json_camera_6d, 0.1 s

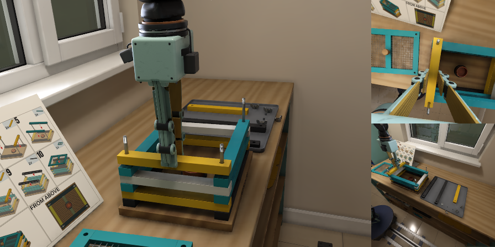R -28 58 741, 5 93 37, 29 -37 88, 29. Base. Camera 492, -5 -93 -37
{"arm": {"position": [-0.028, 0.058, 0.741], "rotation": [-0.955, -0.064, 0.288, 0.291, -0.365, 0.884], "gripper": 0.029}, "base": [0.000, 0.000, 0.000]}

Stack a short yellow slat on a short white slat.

{"arm": {"position": [-0.027, 0.064, 0.743], "rotation": [-0.956, -0.068, 0.287, 0.291, -0.367, 0.883], "gripper": 0.012}, "base": [0.000, 0.000, 0.000]}
